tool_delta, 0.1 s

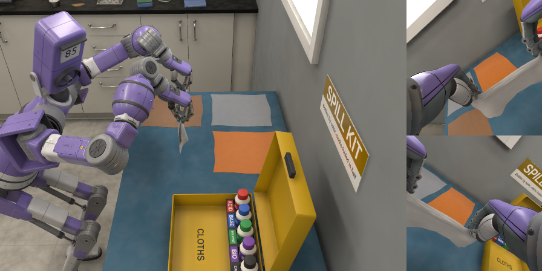R -81 806 1115, 0 100 0, 100 0 1, 0, tips 15 44 123, 24 55 125, 6 55 124, -10 43 56. L -84 807 1299, 0 100 1, -100 0 -1, 0, tips 14 -47 121, 23 -53 126, 3 -47 123, -12 -47 122. Base. Camera 1838, 0 62 78, 100 0 0

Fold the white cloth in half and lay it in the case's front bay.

R500500500500500500501t502516493i498491496m499492496r500500500 L500500500t505476486i495525488m501506497r500499500 B500500500
